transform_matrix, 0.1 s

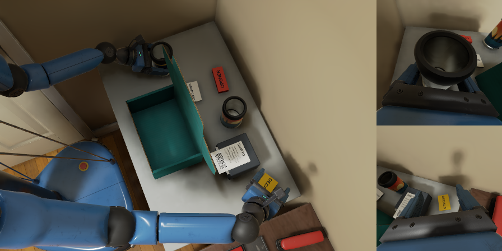R 707 -342 190, 70 36 -62, 46 -89 0, 81. L 582 230 53, 83 -20 -52, -24 -97 0, 83. Base. Camera 400 -407 1301, 13 28 -95, 92 -40 0
right matrix: 0.549 0.461 0.697 0.707 0.282 -0.887 0.365 -0.342 0.787 -0.004 -0.617 0.190; gripper: 0.081
left matrix: 0.502 -0.238 0.832 0.582 -0.126 -0.971 -0.202 0.230 0.856 -0.003 -0.518 0.053; gripper: 0.083
base: 0.000 0.000 0.000

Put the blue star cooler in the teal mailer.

left matrix: 0.500 -0.237 0.833 0.572 -0.125 -0.972 -0.201 0.233 0.857 -0.003 -0.516 0.058; gripper: 0.075
